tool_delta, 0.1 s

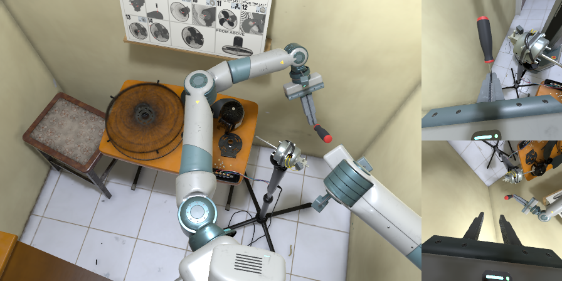R 331 908 362, 35 82 45, -55 -21 81, 46. L 334 1243 678, 31 77 -55, -94 17 -30, 4. Base. Camera 2259, -3 90 44, 100 3 0

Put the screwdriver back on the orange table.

R500500500 L415524505494477495496
